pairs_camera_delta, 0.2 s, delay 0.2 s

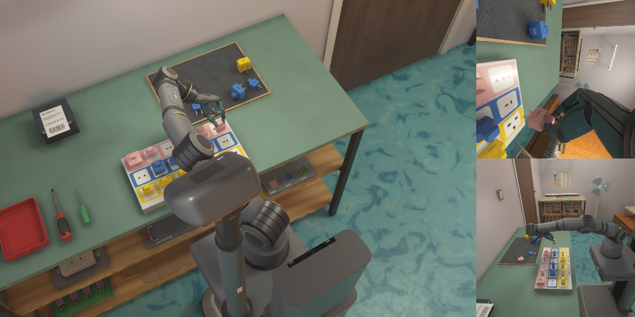R -59 -117 1560, 38 89 26, 86 -44 24, 3, tips 13 27 104, 13 50 105, 5 34 54. Base. Camera 1415, -3 -52 -85

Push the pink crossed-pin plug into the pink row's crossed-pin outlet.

position x=+0 y=+0 z=+0 grip=-3 thumb thumb_x=+4 thumb_y=+31 thumb_z=-15 index index_x=+7 index_y=-31 index_z=-18 middle middle_x=+0 middle_y=+0 middle_z=+0 | base forward=+22 left=+95 turn_left=-2.3
